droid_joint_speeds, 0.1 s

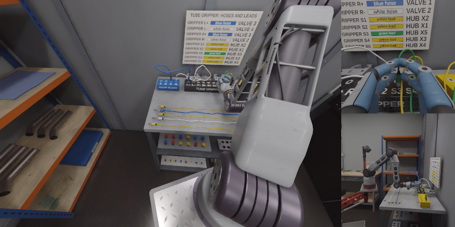R joints 42 48 127 -20 -86 92, 826 -368 103, 93 -37 3, -37 -93 0, 0, tips 18 -2 146, 18 7 146, -18 12 146, -18 -10 146. Torso joints 410. Camera 287 166 500, 64 -20 -74, -30 -95 0

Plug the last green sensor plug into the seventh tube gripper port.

[-0.15, -0.01, 0.06, 0.15, -0.05, -0.03, 1.00, 0.000, 0.000, 0.000, 0.000, 0.000, 0.000, 0.000, 0.000, 0.000, 0.000, 0.000, 0.000, 0.000]
